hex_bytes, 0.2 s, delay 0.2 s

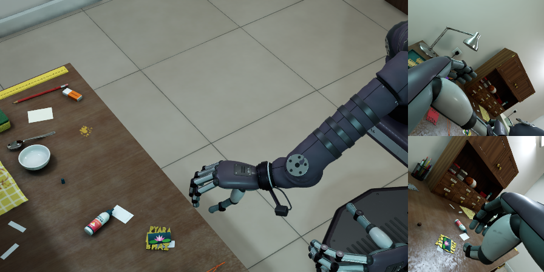R -9 1228 983, -58 81 3, -81 -58 5, 28, tips 15 20 140, 21 63 140, 4 63 140, -13 64 136, -28 66 121. L 246 1077 806, -77 -7 63, 62 9 78, 114, tips 15 24 137, 21 -109 141, 4 -109 141, -13 -110 136, -28 -111 118. Camera 2117, -1 71 70, 100 1 0

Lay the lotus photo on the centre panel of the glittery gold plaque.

done
